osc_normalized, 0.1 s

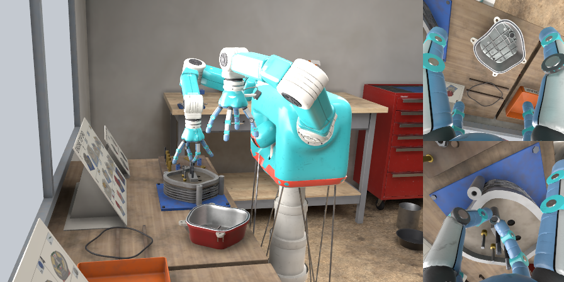R 365 -117 943, -1 -1 -100, -38 93 -1, 9, tips 0 -11 123, 84 0 118, 0 11 123, -78 0 121. L 299 240 1140, -1 1 -100, -90 43 1, 126, tips 0 73 123, 73 0 123, 0 -73 123, -73 0 123. Base. Camera 601 1528 1469, -18 -95 -26, -98 17 3

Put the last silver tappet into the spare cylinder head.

[-0.027, 0.101, -0.021, 0.001, -0.005, -0.049, 1.00, 0.000, 0.000, 0.000, 0.000, 0.000, 0.000, 0.000, 0.000, 0.000, 0.000, 0.000, 0.000, 0.000, 0.000, 0.000, 0.000, 0.000, 0.000, -1.00, 0.000, 0.000, 0.000, 0.000, 0.000, 0.000, 0.000, 0.000, 0.000, 0.000, 0.000, 0.000, 0.000, 0.000, 0.000]
